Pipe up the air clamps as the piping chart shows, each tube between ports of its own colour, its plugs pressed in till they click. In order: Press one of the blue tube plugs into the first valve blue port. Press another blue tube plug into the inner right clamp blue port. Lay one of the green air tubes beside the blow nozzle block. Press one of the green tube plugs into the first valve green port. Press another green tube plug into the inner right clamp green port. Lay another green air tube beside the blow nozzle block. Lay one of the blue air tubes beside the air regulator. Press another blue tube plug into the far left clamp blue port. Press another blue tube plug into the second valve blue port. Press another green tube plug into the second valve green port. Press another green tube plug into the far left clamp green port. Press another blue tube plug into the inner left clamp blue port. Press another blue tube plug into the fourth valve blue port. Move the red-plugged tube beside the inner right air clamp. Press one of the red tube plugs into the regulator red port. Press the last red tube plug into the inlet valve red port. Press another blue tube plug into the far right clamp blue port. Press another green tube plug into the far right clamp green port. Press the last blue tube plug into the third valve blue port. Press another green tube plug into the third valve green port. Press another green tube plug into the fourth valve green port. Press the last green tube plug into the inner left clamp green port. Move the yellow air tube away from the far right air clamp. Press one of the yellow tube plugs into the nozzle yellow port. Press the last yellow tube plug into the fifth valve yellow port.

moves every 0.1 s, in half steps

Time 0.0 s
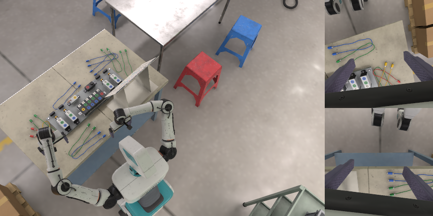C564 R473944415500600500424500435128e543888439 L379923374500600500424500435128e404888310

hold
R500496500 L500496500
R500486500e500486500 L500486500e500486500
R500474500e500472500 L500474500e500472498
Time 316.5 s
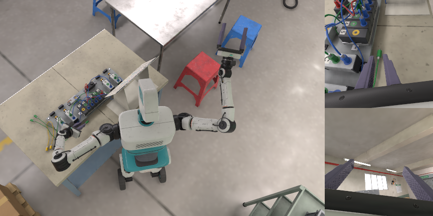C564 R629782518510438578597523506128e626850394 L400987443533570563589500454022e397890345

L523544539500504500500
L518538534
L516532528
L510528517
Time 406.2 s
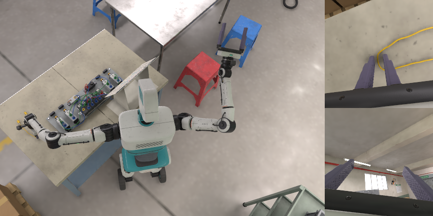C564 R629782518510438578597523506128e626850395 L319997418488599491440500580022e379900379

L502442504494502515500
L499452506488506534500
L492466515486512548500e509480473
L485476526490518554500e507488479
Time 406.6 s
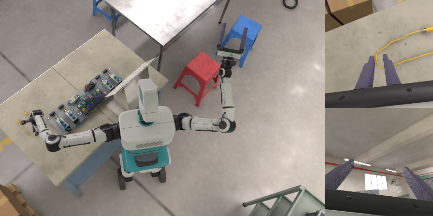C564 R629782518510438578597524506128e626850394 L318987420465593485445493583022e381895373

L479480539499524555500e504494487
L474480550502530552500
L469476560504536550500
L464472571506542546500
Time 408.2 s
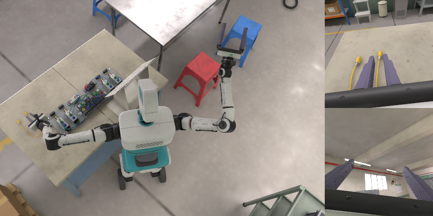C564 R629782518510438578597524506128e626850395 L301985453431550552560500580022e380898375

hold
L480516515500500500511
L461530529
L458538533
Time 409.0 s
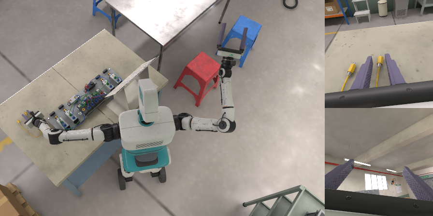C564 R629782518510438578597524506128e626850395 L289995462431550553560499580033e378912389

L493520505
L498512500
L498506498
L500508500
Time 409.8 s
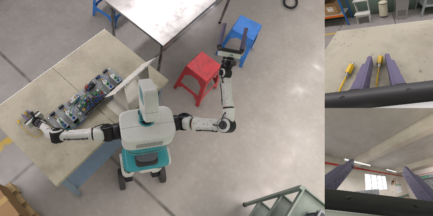C564 R629783517510438578597524506128e626850395 L288997462430549552560500580033e379914391

L500508500500500498500
hold
hold
hold
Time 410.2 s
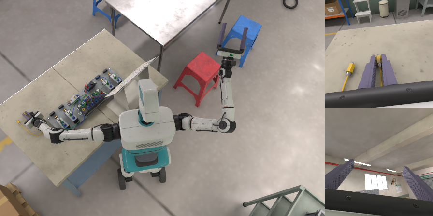C564 R629783517510438578597524506128e626850395 L288997462430549552560500580014e379914391

hold
hold
L502492504500500498500
L502464504504498498500
L500432504516486496500
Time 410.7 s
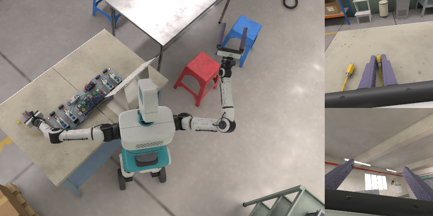C564 R629782518510438578597523506128e626850395 L288994462430549552559499581014e378912389

L506418501531470490500
L510416501536462485500
L510414503530464484500
L513412504524468481500
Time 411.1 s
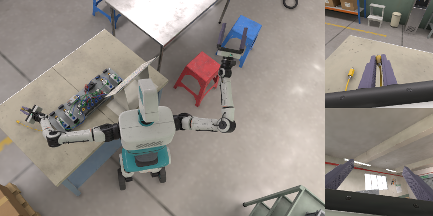C564 R629782518510438578597524506128e626850395 L290976463423545545537474589014e379904382

L519408504520472479500
L529408508517474474500
L546414516518476468500
L568426528515478462500
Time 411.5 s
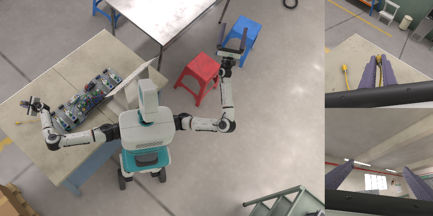C564 R629782517510438577597524506128e626850395 L296956465424554536511457589014e380898376

L585442536513482458500
L600462544513484456500
L609482549509488459500
L613496549507490461500
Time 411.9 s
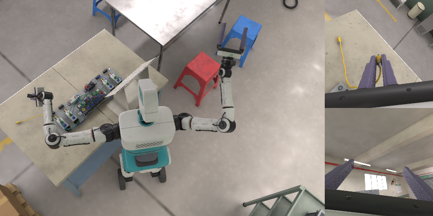C564 R629782517510438578597524506128e626850395 L317946474440573533486450585014e379899379

L613504549505492461500
L613512547503494459500
L610520545503496455500
Re502500500 L608530539500494454500e497506541
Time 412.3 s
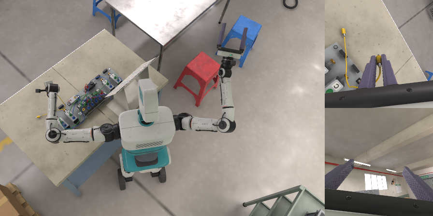C564 R629782518510438578597524506128e626850395 L342948484463587533467454583014e378903388

L603538532500494452500
L596544527500494452500
L589558519500492448500
L578562515499486446500
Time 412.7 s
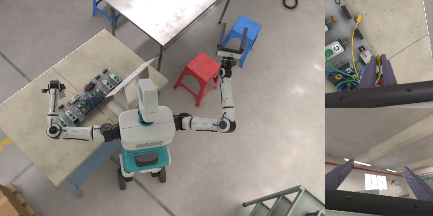C564 R629783518510438578597524506128e626850394 L364958490496595532448471580014e378904394

L568564512501480443500
L549564508503476445500
L527562503504474449500
L508556501504478465500
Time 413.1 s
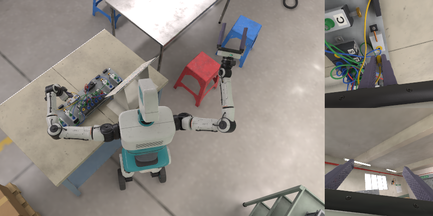C564 R629782518510438578597524506128e626850395 L375972491528589535428495569014e378907396

L500550500502488486500
L500536500
L500518500
L500504500
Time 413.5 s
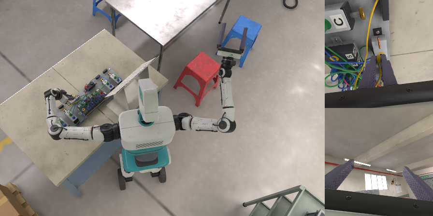C564 R629782518510438578597524506128e626850394 L375980492532587538424499565014e378909396

hold
hold
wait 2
L500498498
hold
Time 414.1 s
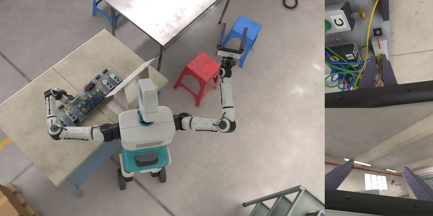C564 R629782518510438578597524506128e626850394 L375980491532587538424499565014e378909396

L500498500
hold
hold
L500512504502512504500
L503522508507524505500
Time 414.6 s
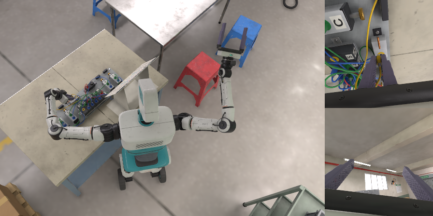C564 R629782517510438578597524506128e626850394 L375980492532587537427498568014e378909397

L509520511504530503500
L516510516502534502500
L523502519500536502500
L525500519500536502500e509508553
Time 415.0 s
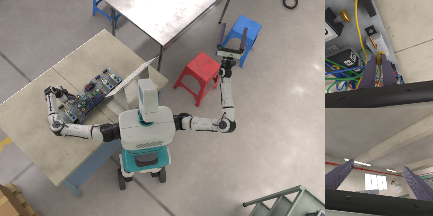C564 R629782518510438578597524506128e626850394 L378983495539587530446495584014e379914405

L522500517500532500500
L520500516500526500500
L515502510500518500500
L505500505500510500500
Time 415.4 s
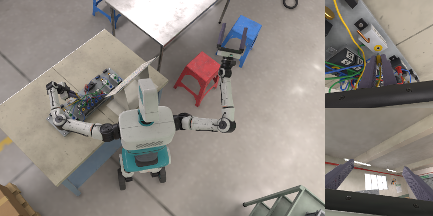C564 R629782518510438578597524506128e626850394 L382983498545587522464495593014e381915415

L488498497500504500500
L475496493500504500500
L471496492
L475496493
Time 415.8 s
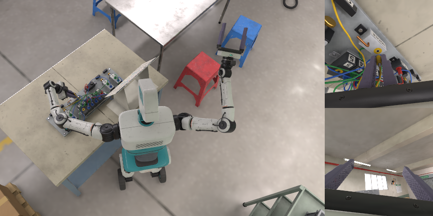C564 R629782518510438578597523506128e626850394 L378982497546587520467495594014e382915417

L485498496
L496498499
hold
hold
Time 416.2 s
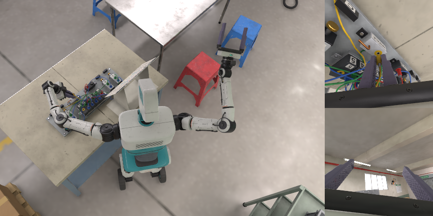C564 R629782518510438578597524506128e626850394 L376982496545587520467495594014e382915418

L503504496
L509508491
L519506494500502500500
L528502497500504500500
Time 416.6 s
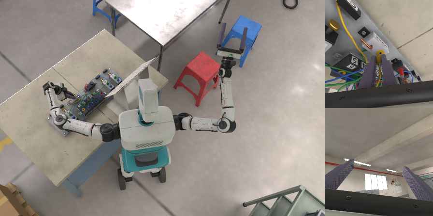C564 R629782517510438578597523506128e626850395 L378983495545587520467495594014e381915415

L534502502500506500500
L535504504500508500500
L533504506500510500500
L531504508500508498500
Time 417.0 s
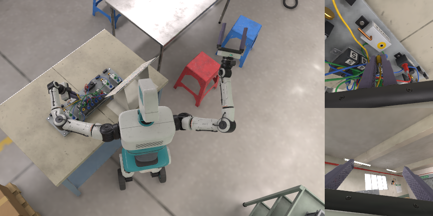C564 R629782518510438578597524506128e626850395 L386984496546587517473495596014e381916415

L523502507500506498500
L513500504500502500500
L488494499500494500500
L465490496500488500500
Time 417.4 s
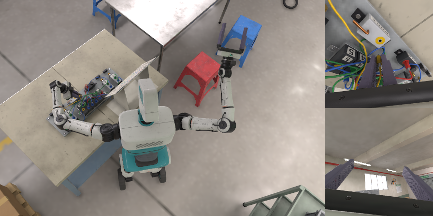C564 R629783518510438578597524506128e626850394 L388984497547587517474495596014e382916415

L463490494500488500500
L471492497500490500500
L476492499500490500500
L474490499500490502500
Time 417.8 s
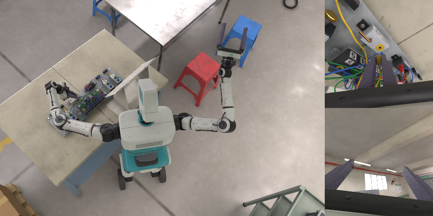C564 R629782518510438578597524506128e626850394 L381982496545587521466496594014e381915414

L474488501500490502500
L476488503500488500500
L486494502
hold
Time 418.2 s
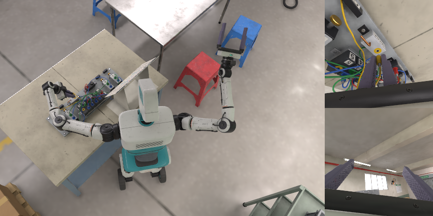C564 R629782518510438578597524506128e626850395 L376980496543587524459495591014e381914413

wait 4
L502500500
hold
hold
hold
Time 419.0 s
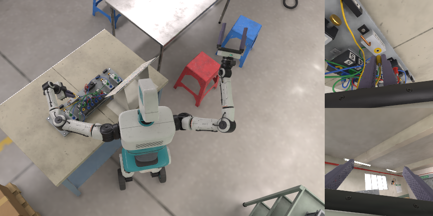C564 R629782518510438578597524506128e626850395 L376980497543587524459495591014e381914413

L500512500496498499500
L500522502492498497500
L500524502494500497500e507502525
L500518500
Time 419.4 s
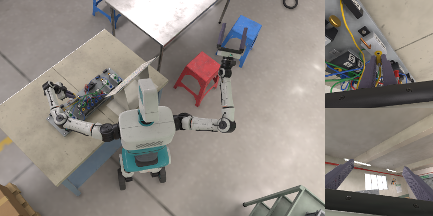C564 R629783518510438578597524506128e626850394 L376983497545587521459500591014e382915417

L498514498500500502500
L498516498
hold
hold
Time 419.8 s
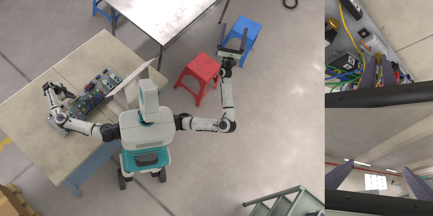C564 R629783517510438577597524506128e626850394 L376984497545587521459499591014e382915417

hold
hold
L498520498497500504500
L498526498
L496532499497500504500
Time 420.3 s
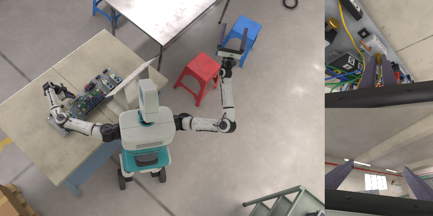C564 R630782517510438577597524506128e626850395 L376985497545587521459499591014e382915418

L496538497495500507500
L496542497
L494548497495500507500
hold
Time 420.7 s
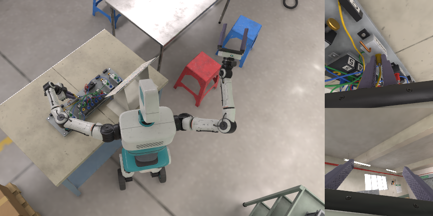C564 R630783517510438577597524506128e626850394 L376986497544587521459499591014e383916418

hold
hold
L496538497
L496526499497500504500
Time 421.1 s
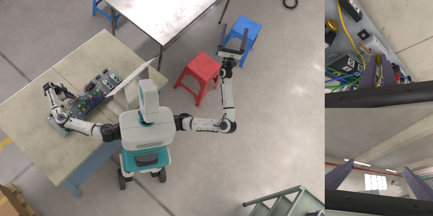C564 R630783517510437577597524506128e626850394 L376986497544587521459499591014e383916418

L498512498498500500500
L500504500
L500498500500498500500
L500496500
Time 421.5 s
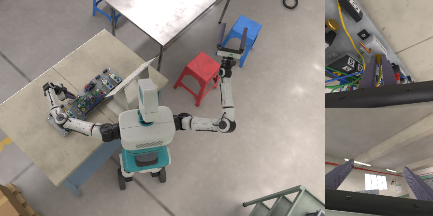C564 R629782518510438578597524506128e626850395 L376986497545587521459499591014e382916418

L500496500500500498500
hold
hold
L500500500500500500500
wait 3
L500500500500500500511
hold
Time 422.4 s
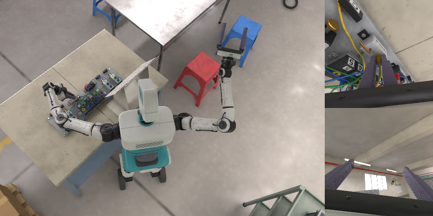C564 R629782518510438578597524506128e626850395 L376986497545587521459500591014e382916418

hold
hold
hold
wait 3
L500498498
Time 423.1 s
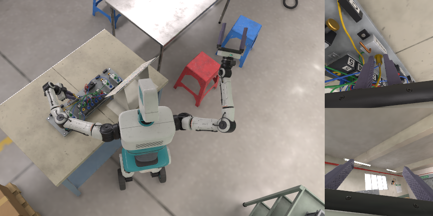C564 R629782518510438578597524506128e626850394 L376986497545587521459500591025e382916418

L489476495
L477446491
L466418484500502504500
L457402479501506510500
